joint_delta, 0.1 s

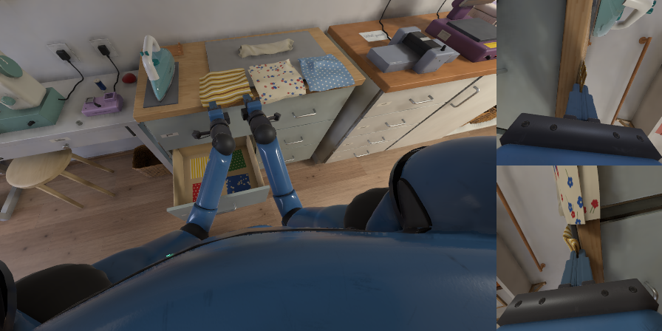R joints -10 7 118 -10 -41 -82, 658 -141 859, 99 6 -10, -10 0 -99, 3. L joints -33 14 108 -49 -51 -50, 649 2 860, 99 6 -11, 11 0 99, 3. Torso joints 427. Base. Camera 94 -15 1334, 47 -11 -88, -23 -97 0

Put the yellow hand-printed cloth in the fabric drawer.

R500506507502486493497 L498507505502487498497 B500500500
